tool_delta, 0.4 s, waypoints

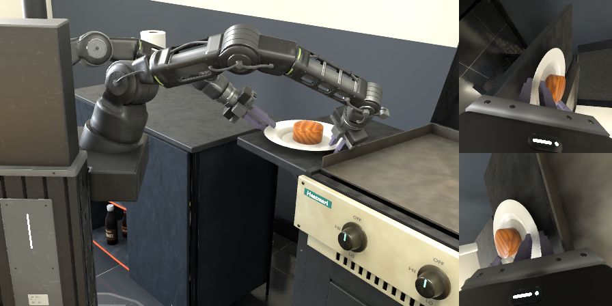R 330 540 1378, -8 75 66, 44 62 -65, 20. L 145 539 1527, 81 59 1, 58 -79 -20, 18. Camera 618, 1 38 92, 100 -4 0

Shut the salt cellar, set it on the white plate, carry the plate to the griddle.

R502500497499501498512 L501500496501500502507
